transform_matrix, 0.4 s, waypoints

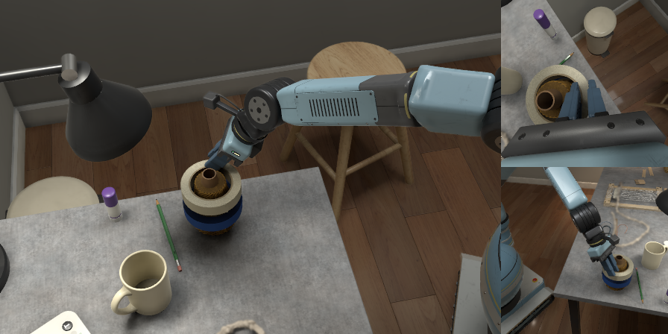R 165 -881 136, 4 -55 -84, -100 -7 0, 16. Camera 996 -528 1213, -60 -20 -77, -28 96 -3
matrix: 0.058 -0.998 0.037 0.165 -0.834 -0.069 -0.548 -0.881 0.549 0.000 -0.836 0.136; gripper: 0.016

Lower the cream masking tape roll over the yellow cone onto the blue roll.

matrix: 0.057 -0.998 0.038 0.163 -0.834 -0.069 -0.548 -0.881 0.549 0.000 -0.836 0.132; gripper: 0.031
